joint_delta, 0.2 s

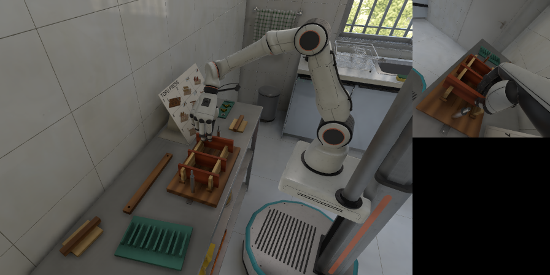R joints 0 22 102 17 83 -142, 544 139 118, -2 2 -100, -17 98 3, 6, tips 21 54 176, 33 80 178, 9 80 178, -14 61 79, -31 60 72. Torso joints 499. Base. Camera 114 884 799, 40 -67 -63, -86 -51 0

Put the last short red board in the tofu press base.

R500504504503493497494t502533486i497484494m499483491r500500500l501500500
